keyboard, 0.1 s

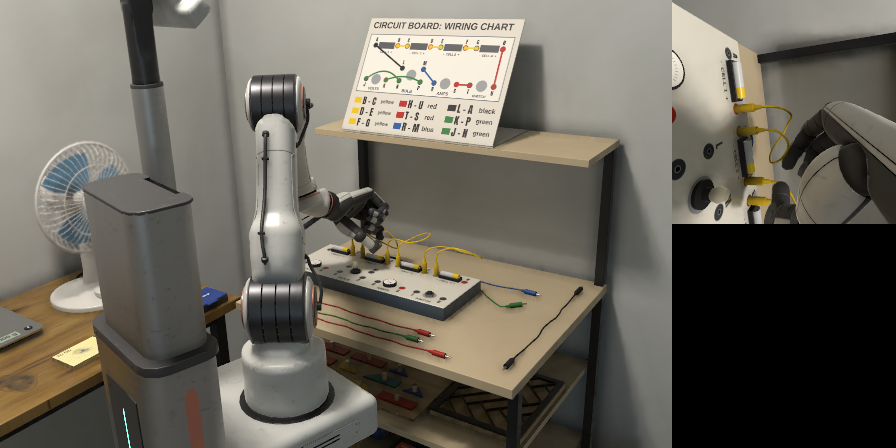R 88 676 1725, 72 70 -2, 17 -15 97, 8, tips 25 45 155, 25 88 157, 9 62 105, -14 57 94, -31 55 85. Camera 1519, -2 34 94, 100 5 0

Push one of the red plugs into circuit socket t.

> a3 r3 w1
